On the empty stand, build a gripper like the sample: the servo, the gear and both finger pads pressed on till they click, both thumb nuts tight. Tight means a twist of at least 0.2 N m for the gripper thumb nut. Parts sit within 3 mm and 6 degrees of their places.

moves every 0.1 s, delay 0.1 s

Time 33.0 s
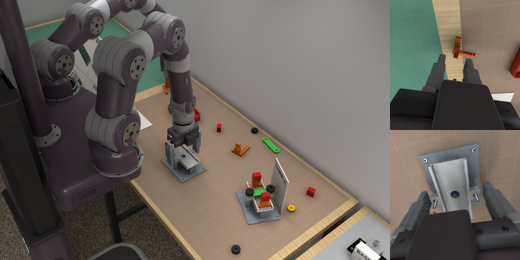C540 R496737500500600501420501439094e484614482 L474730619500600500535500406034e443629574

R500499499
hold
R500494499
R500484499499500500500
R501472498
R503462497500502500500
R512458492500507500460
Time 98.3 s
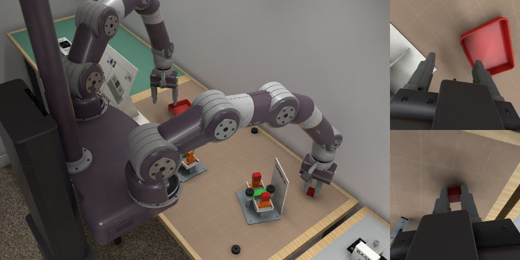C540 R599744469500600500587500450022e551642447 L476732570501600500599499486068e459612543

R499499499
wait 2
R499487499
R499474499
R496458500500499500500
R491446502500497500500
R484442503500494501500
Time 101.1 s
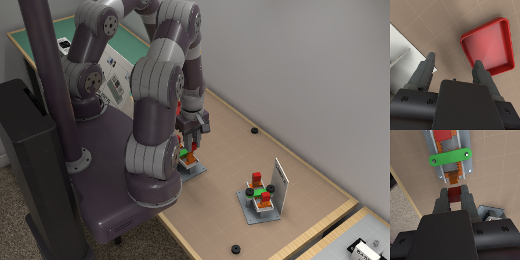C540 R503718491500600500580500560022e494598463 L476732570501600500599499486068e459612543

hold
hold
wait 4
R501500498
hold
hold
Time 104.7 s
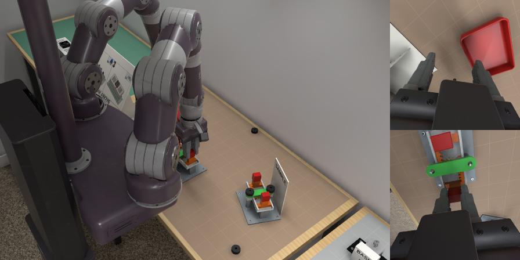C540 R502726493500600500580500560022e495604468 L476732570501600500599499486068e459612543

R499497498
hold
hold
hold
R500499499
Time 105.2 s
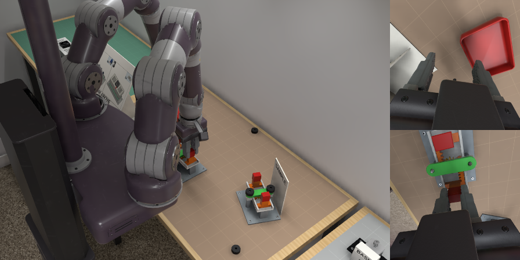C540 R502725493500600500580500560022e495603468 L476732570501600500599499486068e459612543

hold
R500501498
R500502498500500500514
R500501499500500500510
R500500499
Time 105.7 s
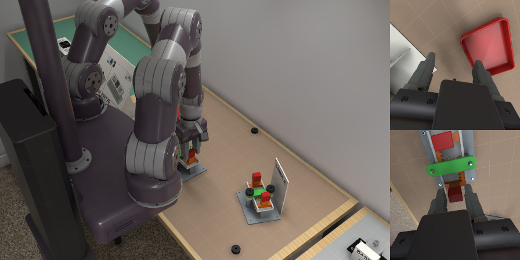C540 R502726493500600500580500560032e495604468 L476732570501600500599499486068e459612543

hold
hold
hold
R500489499
R501478496
R509472483500499500500
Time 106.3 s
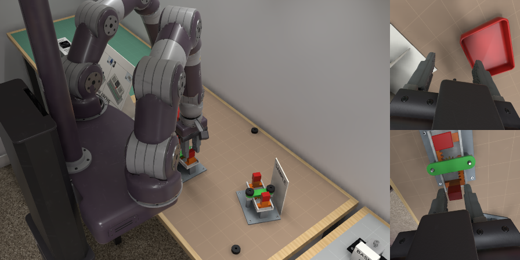C540 R502721492500600500580500560032e495600465 L476732570501600500599499486068e459612543

R518471469500498500515
R526476458500498500500
R529482451500497500500e517480469 Le500500499
R530486449499497500500e516483468
R531488448499497499500e515487466
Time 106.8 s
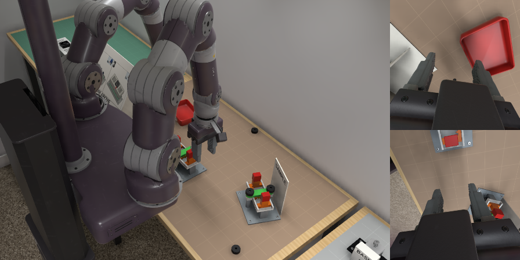C540 R516710471499600501577500564047e502588448 L476732570501600500599499486068e459612543

R531489448499496499500e513489465
R530489448499496499500e513490468 Le500500499
R529491449499497499500e512493470
R529492452499497499500
R525493458
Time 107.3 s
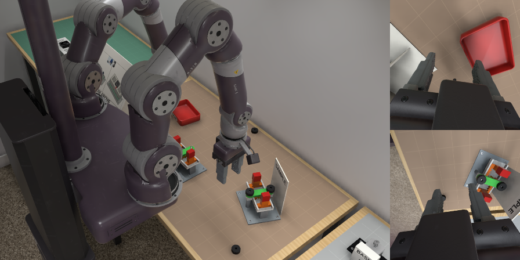C540 R532705444500600502573499568047e509584430 L476732570501600500599499486068e458612543

R520494465498498499500
R514496475
R508497484
R504498492499499500500
R501499497
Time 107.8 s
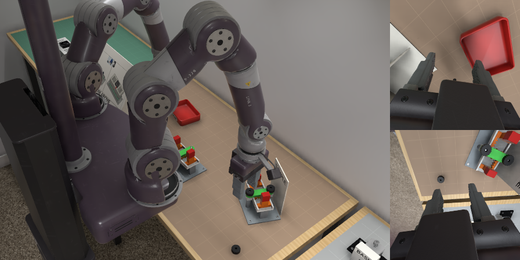C540 R539703433500600501571500570047e511583423 L476732570501600500599499486068e458612543

hold
hold
hold
B501500500
B509498500
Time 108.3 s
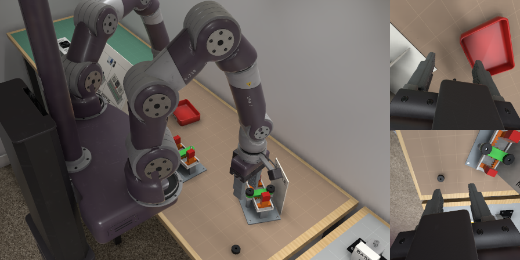C540 R539703433500600500571500570047e511583423 L476732570501600500599499486068e459612543

B523496500
B535493501
L505501502500500501500 B542492501
B540492501
B531494501
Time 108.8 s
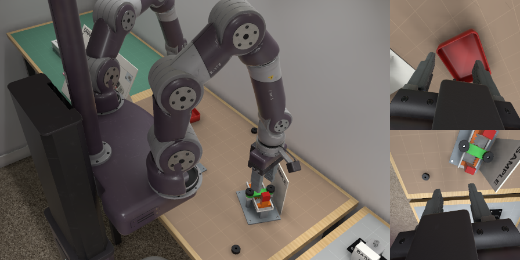C540 R556703442500600500571500570047e527583432 L493732578500600500599500486068e474612551

L496498498 B516497500
hold
hold
hold
hold
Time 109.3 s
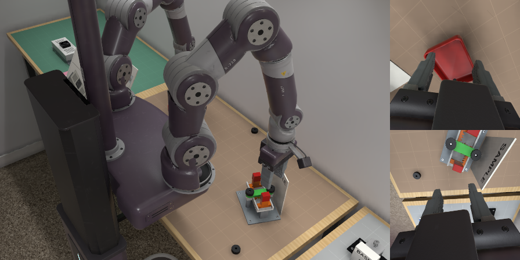C540 R558702442500600501571499570047e530583433 L495731579501600500599499486068e478612552

hold
hold
hold
hold
hold
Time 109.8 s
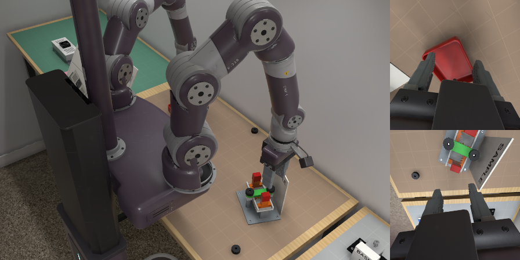C540 R559703443500600500571500570047e531583433 L496732580500600500599500486068e478612553

L510499493500496500500
L523500486500491500500
L537500477500486500500
L548500469500482500500
L552500465500480500500
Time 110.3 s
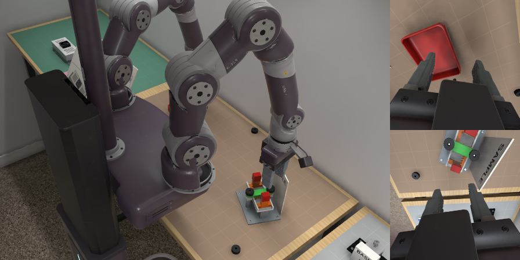C540 R559703443500600500571500570047e531583433 L511732571500600500600500506068e488613546

L553501465500480500500
L553503465500480499500
L554504466500480499500
L552505465500480499500
L549506466500480499500
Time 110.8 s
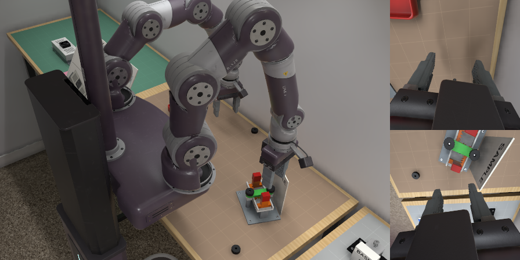C540 R559703443500600500571500570047e531583433 L540734553499600500591501542068e505620532

L543507472500483498500
L535508478500487498500
L523509486500492499500
L513508493500495499500
L504505498
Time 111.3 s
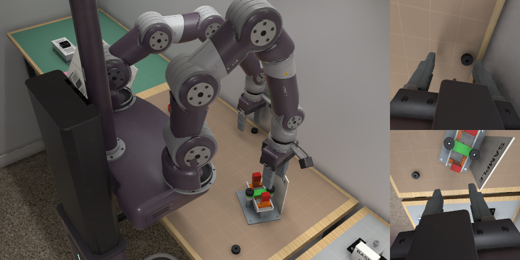C540 R559703443500600500571500570047e531583433 L557739543499600501579501561068e513630525

hold
hold
L499499500
hold
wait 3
L498499501
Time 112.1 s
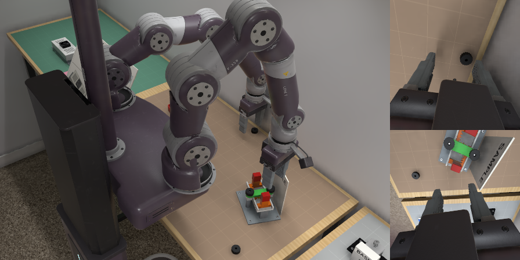C540 R559703443500600500571500570047e531583433 L557739543500600501579500561068e513631525

hold
hold
hold
L503502500
L505507500499500499500
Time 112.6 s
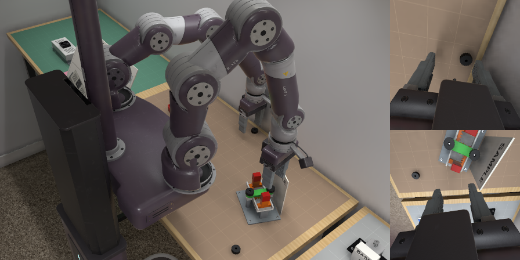C540 R559703443500600500571500570047e531583433 L557740543500600501579500561068e513631526

L503512500
L501515501
L499513500
L499509500
hold
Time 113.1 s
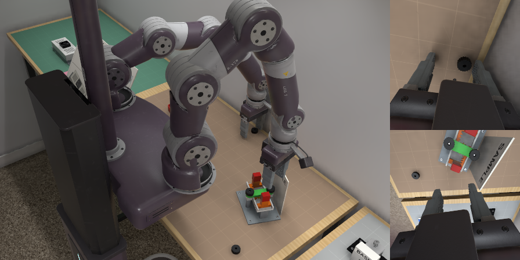C540 R559703443500600500571500570047e531583433 L559747543500600500579500561068e514638526

hold
L499499500
L498500500500500500460
L499499500500500500460
L499499500500500500460
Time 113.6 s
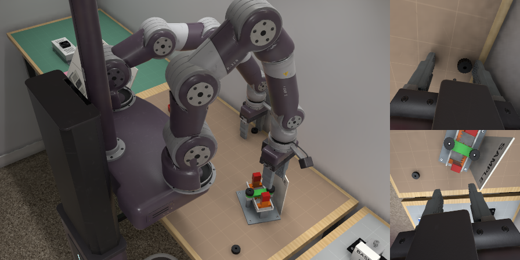C540 R559703443500600500571500570047e531583433 L559747543500600500579500561038e514638526

L499499499500500500462
hold
hold
hold
hold
L497490500500499500500
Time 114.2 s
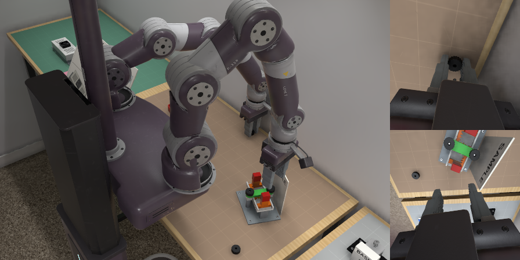C540 R559703443500600500571500570047e531583433 L559747543500600500579500561025e515638526

L493481498501496500500
L477476493501486500500
L461476487500475500500
L453480485499470500500
L453486485499470501500
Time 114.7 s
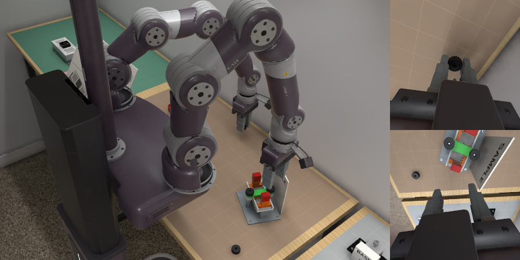C540 R559703443500600500571500570047e531583433 L545736539502600501556499583025e508621524

L459491487500474501500
L467494490500479501500
L477496493500485501500
L486497495500491501500
L492498497
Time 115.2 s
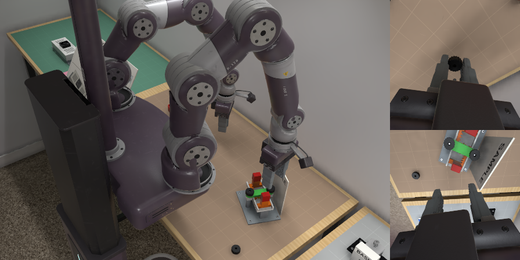C540 R559703443500600500571500570047e531583433 L530733533500600501524499597025e502612522

L497499499500499500500
hold
hold
B497502500
B486508500
B472515501
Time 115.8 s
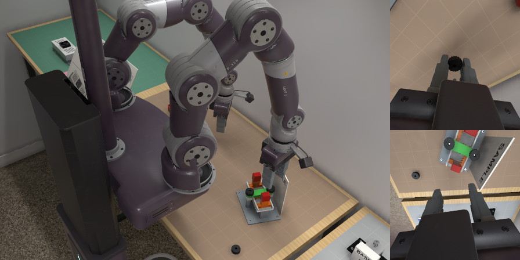C540 R559703443500600500571500570047e528583433 L529733533500600501524499597025e499612522

B461521501
B456524501
B456525501
B462521501
B473515500
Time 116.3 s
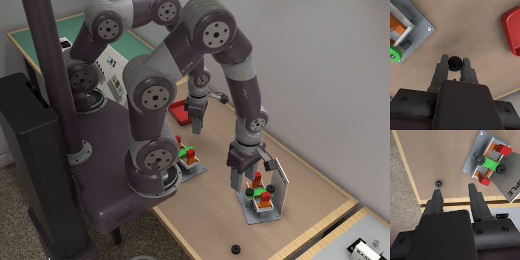C540 R533702439500600501571499571047e504583430 L502733529501600501523499597025e475612518

B488507500
hold
hold
hold
hold
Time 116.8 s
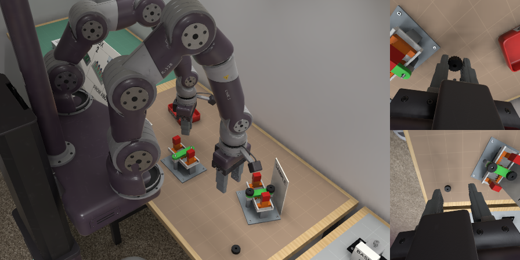C540 R529703439500600500571500571047e500583429 L499733529500600501523499597025e471612518

hold
hold
hold
hold
L499488498
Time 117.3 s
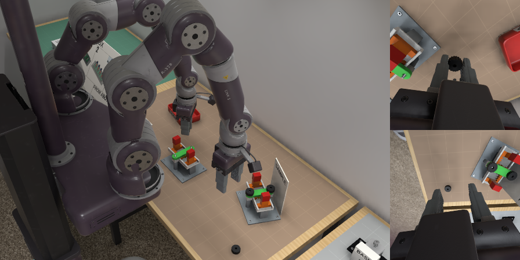C540 R528703439500600500571500571047e500583429 L498733529500600501523499597025e471612518

L497475494499500500500
L493464482
L490459469
L487467456500499501500
L486482447
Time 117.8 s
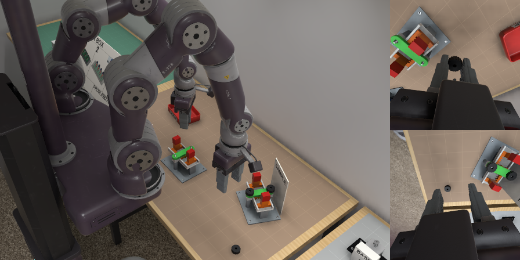C540 R528703439500600500571500571047e500583429 L496717519501600501523499597025e463597507

L486498444
L486510449
L490522466498499500500
L494529483
L497525495
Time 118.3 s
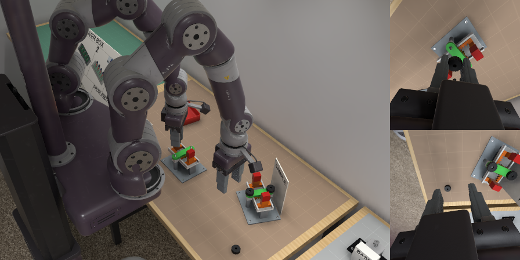C540 R529703438500600500571500571047e500583429 L491721495500600500522500598025e466600495

L498517499
L498508500
hold
hold
L499499500
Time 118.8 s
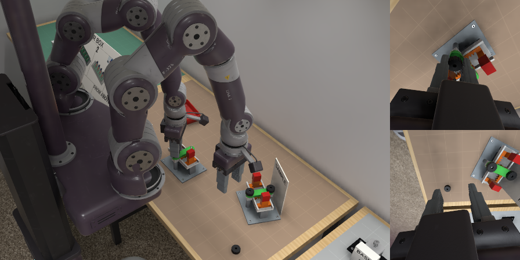C540 R529703439500600500571500571047e500583429 L490728495500600500521500598025e468604495

hold
hold
L498499501
L496500501
hold
L498501500500501500500
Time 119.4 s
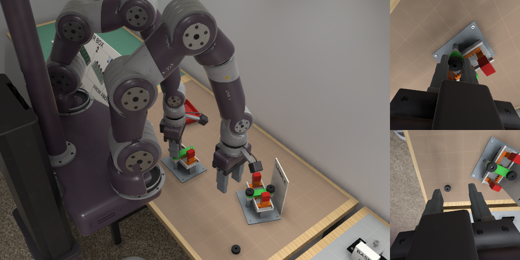C540 R529703439500600500571500571047e500583429 L489728495500600500521500598025e468604495

L499502500500504500500
L499503500500509500500
L499503500500520499500
L499503500500532499500
L499502500500540500500
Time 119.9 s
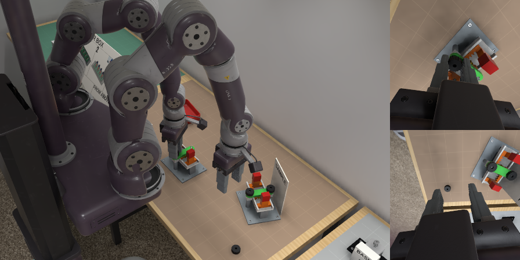C540 R529703439500600500571500571047e500583429 L490730495501600500550500587025e469605495

L499502500500541500500
L499501500499526500500
L499500500500509500500
hold
hold
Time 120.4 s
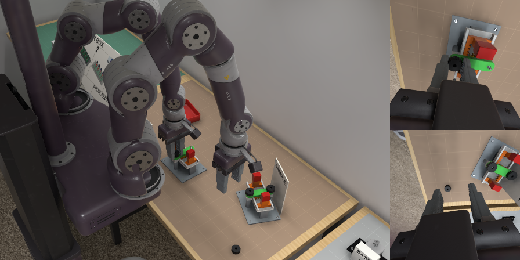C540 R529703439500600500571500571047e500583429 L489730495500600500579500561025e469606495

L499500500500522499500
L499500500499544500500
L499500500499551500500
L499500501500552500500
L500500501500552500500
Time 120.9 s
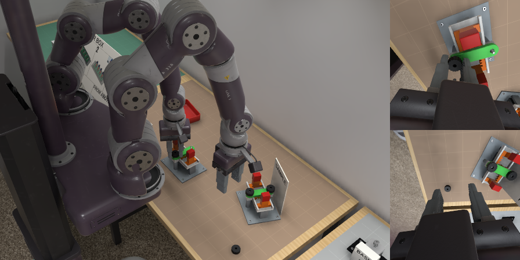C540 R529703439500600500571500571047e500583429 L489730495500600500600500494025e469606495

L500500501499552500500
L500500501499553500500
L500500501500553500500
L500500501500553500500
L500500500500553500500
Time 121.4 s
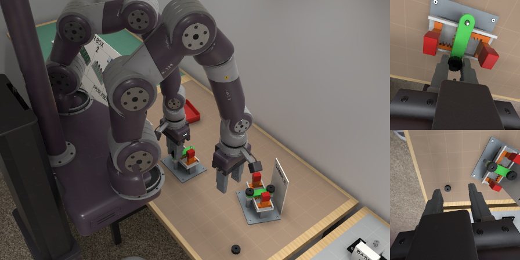C540 R528703439500600500571500571047e500583429 L489730495499600500550500414025e469606495

L500500500500553500500
L500500500499552500500
L500500500499553500500
L500500500500553500500
L500500500500552500500
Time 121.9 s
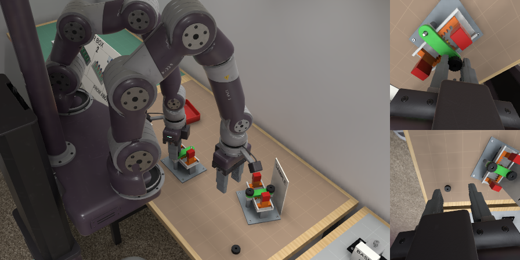C540 R528703439500600500571500571047e500583429 L489730495499600501455500411024e469606495

L500500500499552500500
L500500500499553500500
L500500500499553500500
L500499500500553500500
L500499500500553500500
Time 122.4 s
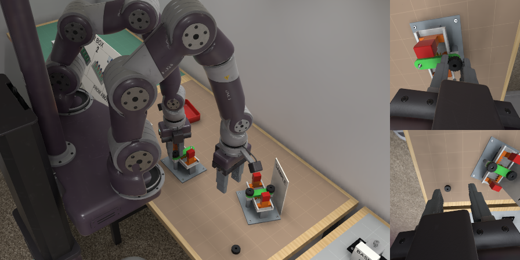C540 R528703439500600500571500571047e500583429 L489730495500600501401500488024e469606495

L500499500500553500500e498501500
L500499500500552500500
L500499500500552500500
L500499500500553500500
L499499500500553500500
